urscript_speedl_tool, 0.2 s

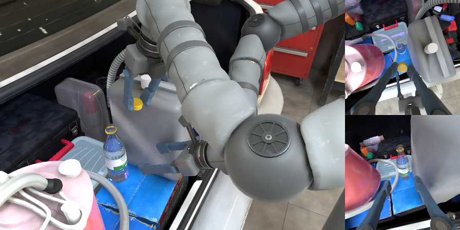R -52 583 555, -73 52 44, 51 -1 86, 70. L -86 416 585, -28 94 19, 80 12 59, 30. Camera 922, 0 62 79, 100 0 0

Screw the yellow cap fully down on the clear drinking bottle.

speedl(in_tool([0.051, 0.030, 0.162, -0.01, 0.02, 0.00]), a=5) # right
rq_move(111) # right
speedl(in_tool([0.000, 0.000, 0.000, 0.00, 0.00, 0.00]), a=5) # left
rq_move(216) # left
